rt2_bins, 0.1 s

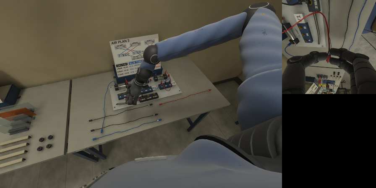R 575 -68 176, 11 39 -91, -99 9 -8, 3, tips 0 -15 159, 15 10 160, -15 12 161. Base. Head -16 53. Camera 128 -28 828, 57 -17 -80, -28 -96 0

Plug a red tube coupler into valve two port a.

0 132 124 131 139 136 104 255 128 128 128 128 128 128 128 128 128 128 128 128 128 128
